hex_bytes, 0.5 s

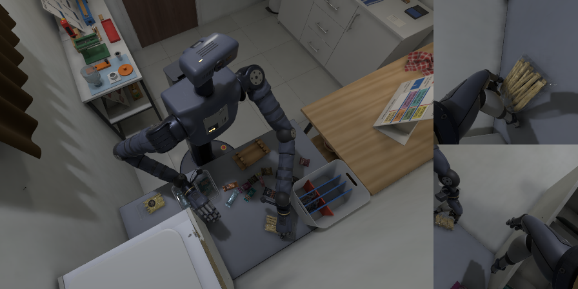R -55 1114 141, 51 62 -60, 47 -78 -40, 96, tips 15 -12 123, 21 106 124, 4 106 125, -13 107 122, -28 104 102. L 316 1261 78, 42 90 -13, 30 0 95, 68, tips 15 11 123, 15 -102 125, 6 -44 74, -10 -40 66, -21 -39 59. Base. Camera 1274, -3 91 41, 100 3 0

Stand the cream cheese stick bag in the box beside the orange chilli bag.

80080080080080080000080080080080080080080080080080080080080080080080080080080080080081A7FE73980A7FE8DD80C800800800800800800800800800800800800
